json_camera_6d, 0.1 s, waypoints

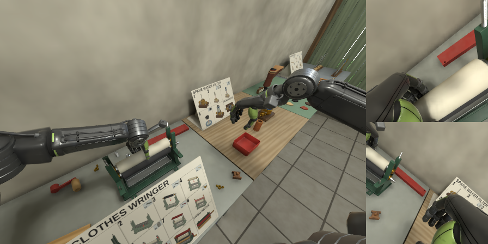R 228 6 518, 0 77 64, -63 -50 60, 35, tips 15 22 124, 21 72 125, 4 72 125, -13 73 122, -28 75 109. L -178 149 607, 11 84 53, 59 38 -72, 42, tips 16 -19 124, 21 -76 125, 4 -76 125, -12 -77 122, -28 -83 110. Base. Head -14 40. Camera 670, 0 -77 -64
{"right": {"position": [0.228, 0.006, 0.518], "rotation": [-0.779, 0.398, -0.484, -0.627, -0.497, 0.600], "gripper": 0.035, "thumb": [0.015, 0.022, 0.124], "index": [0.021, 0.072, 0.125], "middle": [0.004, 0.072, 0.125], "ring": [-0.013, 0.073, 0.122], "little": [-0.028, 0.075, 0.109]}, "left": {"position": [-0.178, 0.149, 0.607], "rotation": [0.803, -0.387, 0.453, 0.586, 0.376, -0.718], "gripper": 0.042, "thumb": [0.016, -0.019, 0.124], "index": [0.021, -0.076, 0.125], "middle": [0.004, -0.076, 0.125], "ring": [-0.012, -0.077, 0.122], "little": [-0.028, -0.083, 0.110]}, "base": [0.000, 0.000, 0.000], "head": [-0.250, 0.690]}

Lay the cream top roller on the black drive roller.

{"right": {"position": [0.227, 0.005, 0.518], "rotation": [-0.779, 0.399, -0.483, -0.627, -0.497, 0.600], "gripper": 0.035, "thumb": [0.015, 0.022, 0.124], "index": [0.021, 0.072, 0.125], "middle": [0.004, 0.071, 0.125], "ring": [-0.013, 0.073, 0.122], "little": [-0.028, 0.075, 0.109]}, "left": {"position": [-0.178, 0.149, 0.607], "rotation": [0.803, -0.388, 0.452, 0.586, 0.377, -0.717], "gripper": 0.028, "thumb": [0.016, -0.032, 0.122], "index": [0.021, -0.069, 0.124], "middle": [0.004, -0.071, 0.124], "ring": [-0.012, -0.075, 0.122], "little": [-0.028, -0.083, 0.110]}, "base": [0.001, 0.000, -0.001], "head": [-0.250, 0.690]}
